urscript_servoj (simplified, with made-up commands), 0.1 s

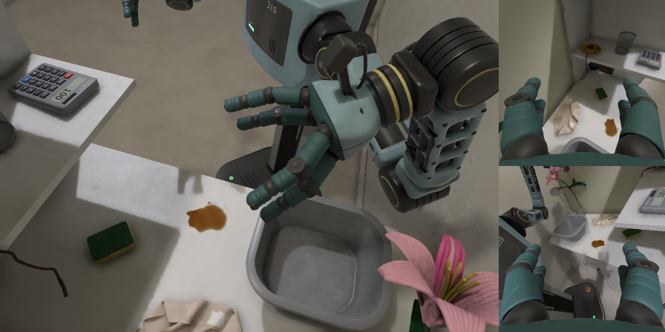R joints 27 48 4 131 119 -82 86, 346 -115 372, 3 92 -39, 92 -17 -34, 112, tips 19 -66 131, 19 66 131, -19 66 131, -19 -66 131. L joints 4 67 60 117 -87 93 -91, 403 436 477, 87 -25 -43, -29 -96 -3, 112, tips 19 66 131, 19 -66 131, -19 -66 131, -19 66 131. Torso joints 638. Camera 521 614 749, -32 -49 -81, -88 48 6
right: servoj([0.4796, 0.8358, 0.0628, 2.2868, 2.0700, -1.4373, 1.4927])
right: rq_move(0)
right: set_thumb([0.019, -0.066, 0.131])
right: set_index([0.019, 0.066, 0.131])
right: set_middle([-0.019, 0.066, 0.131])
right: set_ring([-0.019, -0.066, 0.131])
left: servoj([0.0740, 1.1658, 1.0546, 2.0482, -1.5122, 1.6175, -1.5965])
left: rq_move(0)
left: set_thumb([0.019, 0.066, 0.131])
left: set_index([0.019, -0.066, 0.131])
left: set_middle([-0.019, -0.066, 0.131])
left: set_ring([-0.019, 0.066, 0.131])
set_torso([0.638])

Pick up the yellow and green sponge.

right: servoj([0.4936, 0.8379, 0.0598, 2.2869, 2.0749, -1.4369, 1.5034])
left: servoj([0.0788, 1.1786, 1.0558, 2.0390, -1.5057, 1.6196, -1.5939])
set_torso([0.662])
